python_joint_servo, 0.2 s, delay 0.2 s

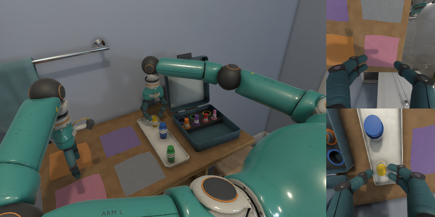R joints 133 21 -75 41 94 -96 -26, 638 44 66, 1 0 -100, 26 97 0, 34, tips 0 -26 145, 12 25 147, -12 25 147. L joints 117 104 -64 102 -73 104 -157, 472 419 140, 0 1 -100, -99 11 0, 59, tips 0 39 145, 12 -38 147, -12 -38 146. Torso joints 271. Camera -40 427 593, 71 -45 -54, -56 -83 -5
right.servo_j([2.319, 0.370, -1.312, 0.720, 1.636, -1.681, -0.451])
right.gripper.move(0.034)
right.move_thumb(0.000, -0.026, 0.145)
right.move_index(0.012, 0.025, 0.147)
right.move_middle(-0.012, 0.025, 0.147)
left.servo_j([2.049, 1.813, -1.113, 1.772, -1.278, 1.814, -2.745])
left.gripper.move(0.059)
left.move_thumb(0.000, 0.039, 0.145)
left.move_index(0.012, -0.038, 0.147)
left.move_middle(-0.012, -0.038, 0.146)
torso.move(0.271)

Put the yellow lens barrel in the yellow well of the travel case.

right.servo_j([2.295, 0.367, -1.312, 0.728, 1.625, -1.664, -0.447])
left.gripper.move(0.060)
